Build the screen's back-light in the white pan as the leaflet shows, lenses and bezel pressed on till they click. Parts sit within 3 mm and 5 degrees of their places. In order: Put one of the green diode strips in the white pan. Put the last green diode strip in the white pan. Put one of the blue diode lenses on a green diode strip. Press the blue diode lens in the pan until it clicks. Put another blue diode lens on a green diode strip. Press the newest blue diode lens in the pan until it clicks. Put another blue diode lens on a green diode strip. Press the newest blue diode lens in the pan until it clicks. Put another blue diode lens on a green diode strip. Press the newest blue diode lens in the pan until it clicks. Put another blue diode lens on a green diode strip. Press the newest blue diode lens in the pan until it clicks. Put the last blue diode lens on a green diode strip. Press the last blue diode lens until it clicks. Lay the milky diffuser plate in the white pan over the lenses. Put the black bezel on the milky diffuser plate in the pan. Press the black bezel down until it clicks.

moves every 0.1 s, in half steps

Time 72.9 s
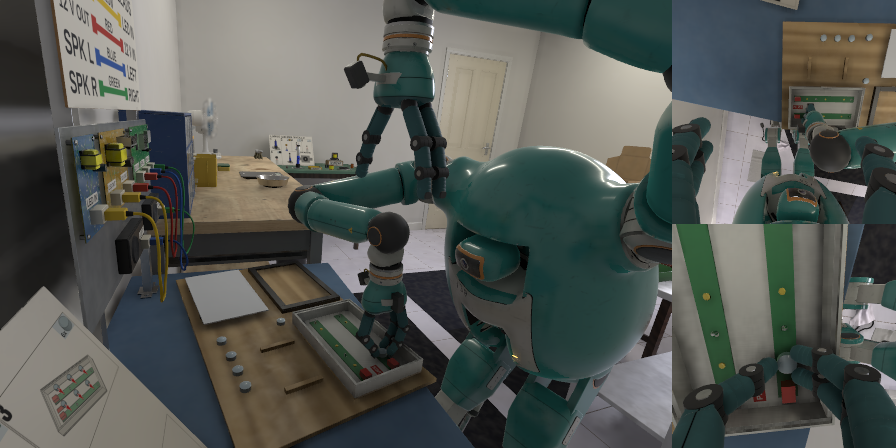C516 R525602397505600503586495551011t500486645i512514646m488514646e482550459 L516516367500600500451501587126t500575645i512426647m488426647e570482321

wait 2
Rt500501500i500499500
hold
Rt500499500i500501500m500501500
Rt500497500i500502500m500502500
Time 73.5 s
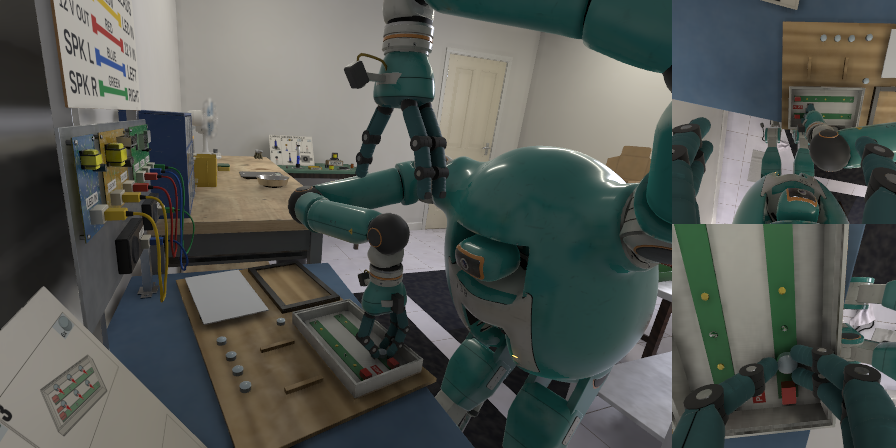C516 R525603397505600503586495551012t500486645i512514647m488515646e482550459 L516516367500600500451501587126t500575645i512426647m488426647e570482321

Ri500503500m500503500
Ri500502500
R500498500t500499500m500501500
R500486500t500499500
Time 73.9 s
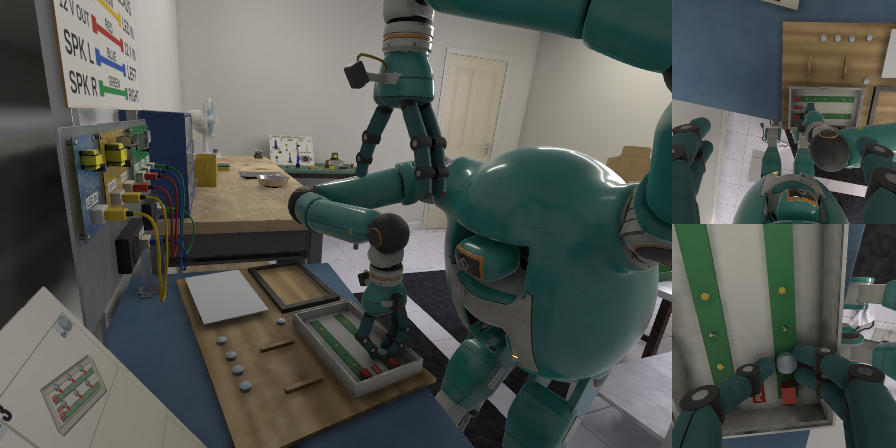C516 R525602397505600503586495551017t500483645i512516647m488517647e482550459 L516516367500600500451501587126t500575645i512426647m488426647e570482321

R498474499
R484480504498500506500
R474492509495498509500
R481506507
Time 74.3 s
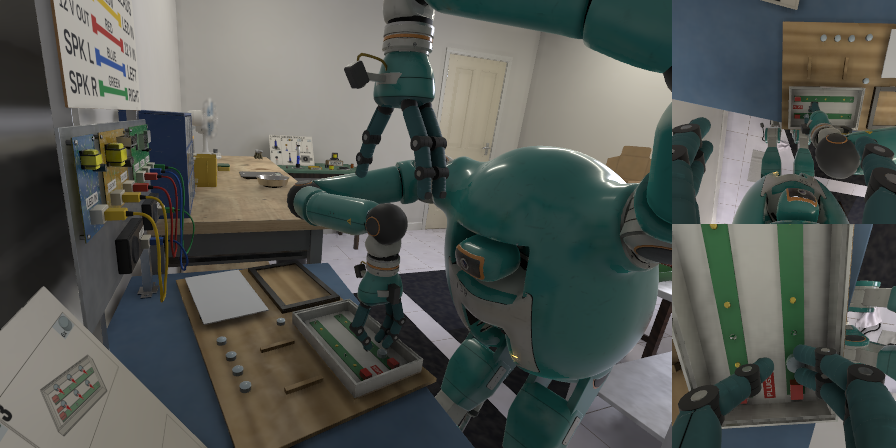C516 R522599398501600500586499552018t500482645i512516647m488517647e481547461 L516516367500600500451500587126t500575645i512426647m488426647e570482321

R493516502499500502500
R498522499
R500522500
R498520499
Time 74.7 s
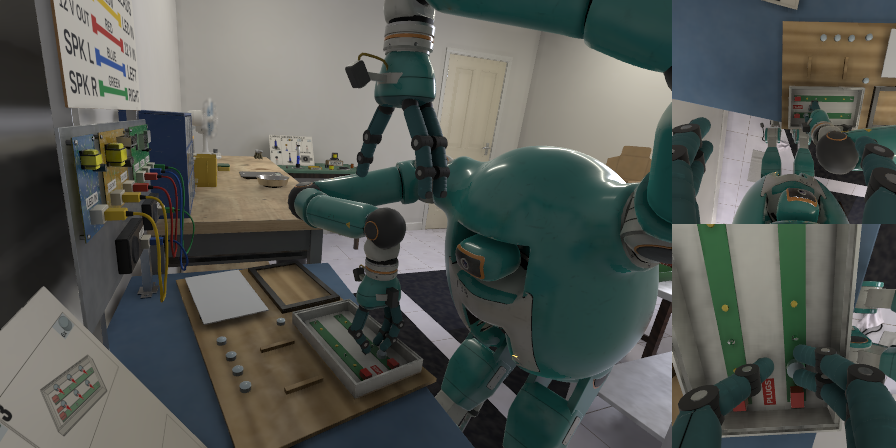C516 R522601398501600500586499552017t500482645i512516647m488515644e481548462 L516516367500600500451501587126t500575645i512426647m488426647e570482321

R496518499m500502503
R496516499m500503504
hold
R496514499t500497500i500504500m500507505
R496504499m500508505
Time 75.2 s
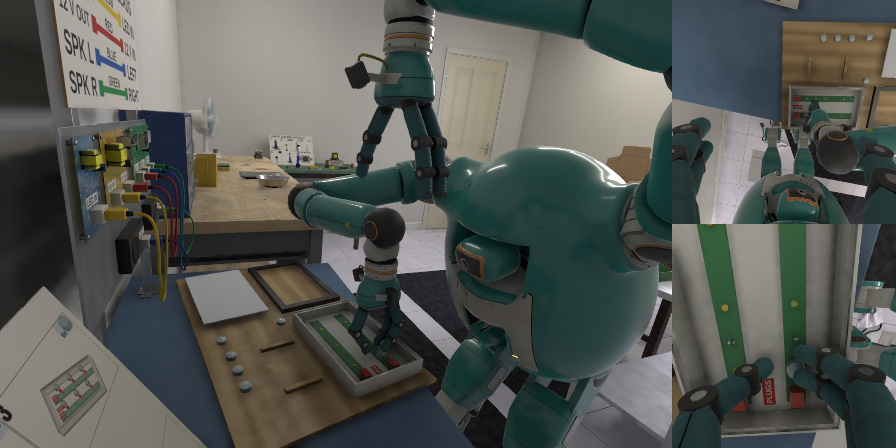C516 R521601398501600500586499552019t500481645i512518647m488516645e481548462 L516516367500600500451501587126t500575645i512426647m488426647e570482321

R494492498t500497500i500503500m500509505
R490478497m500509504
R481466492499500502500m500506502
R457470478m500499499
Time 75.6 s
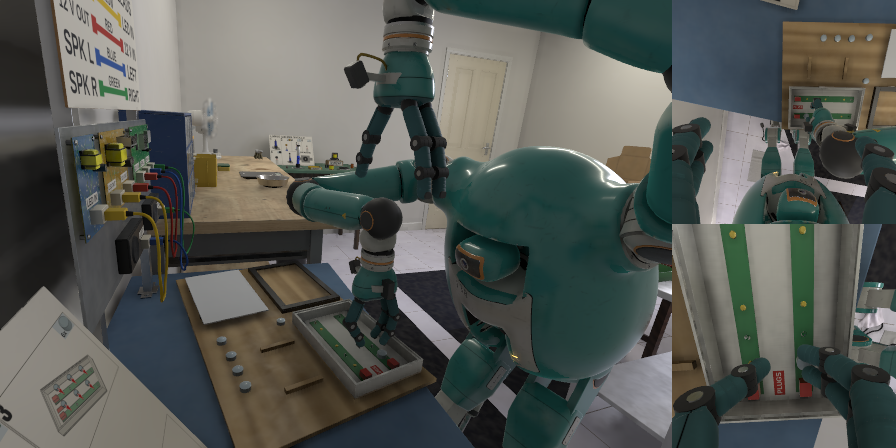C516 R518596397500600500586500552026t500479646i512520647m488524649e481546462 L516516367500600500451500587126t500575645i512426647m488426647e570482321

R432482469m500496498
R419492463m500496498
R414498461
R414500459
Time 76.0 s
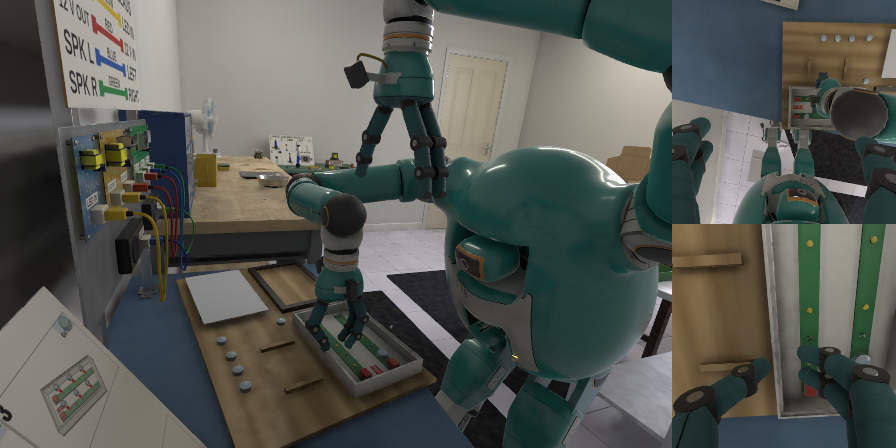C516 R500594389501600500586499551024t500479646i512520647m488521647e480543461 L516516367500600500451501587126t500575645i512426647m488426647e570482321

R414502459
R416502461e503488478
R414502461e504486472
R416500459
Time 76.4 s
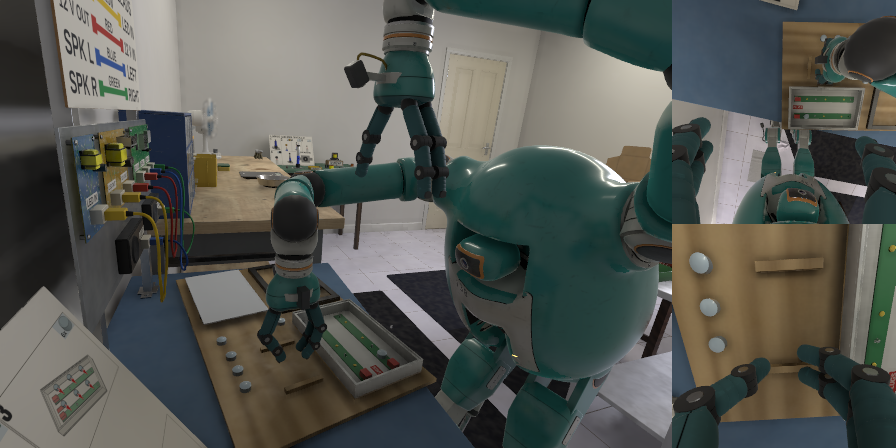C516 R482594380501600500586499552024t500479646i512520647m488520647e481540456 L516516367500600500451501587126t500575645i512426647m488426647e570481321

R418504462
R428510467
R443516474
R464522482
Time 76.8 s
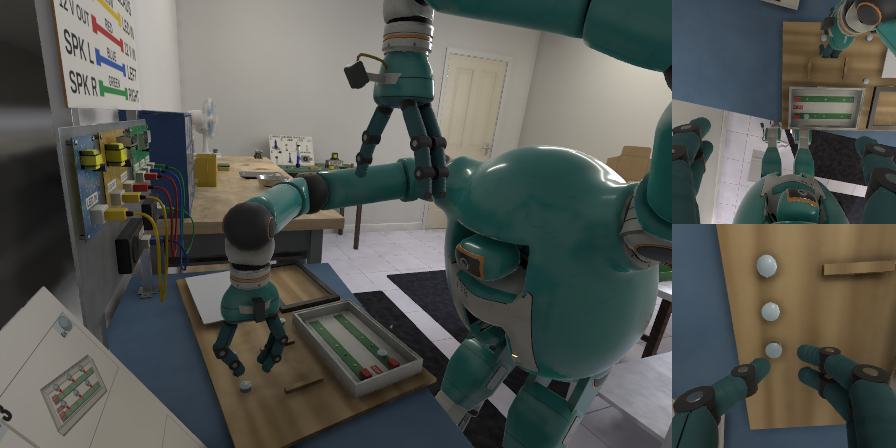C516 R468597373501600500586499552024t500479646i512520647m488520647e483540447 L516516367500600500451501587126t500575645i512426647m488426647e570481321

R480522490
R490516497
hold
hold
hold
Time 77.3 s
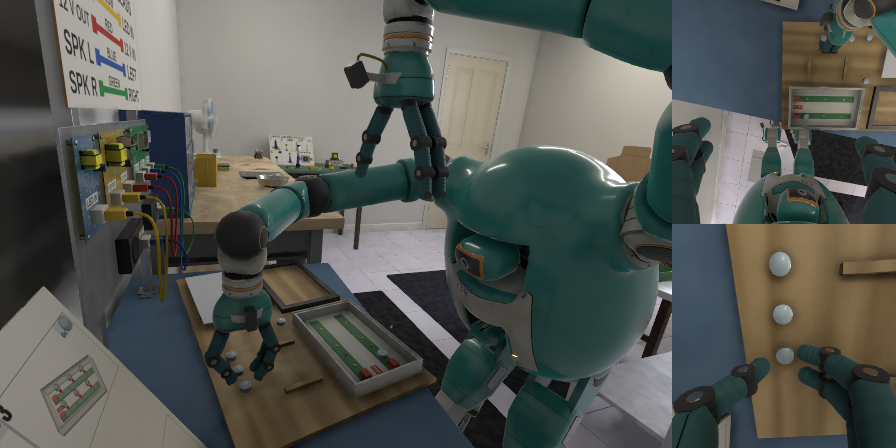C516 R466599372501600500586499552024t500479646i512520647m488520647e484541445 L516516367500600500451501587126t500575645i512426647m488426647e570481321

R500510500
R501518498499500502500
R503522499
R502518501
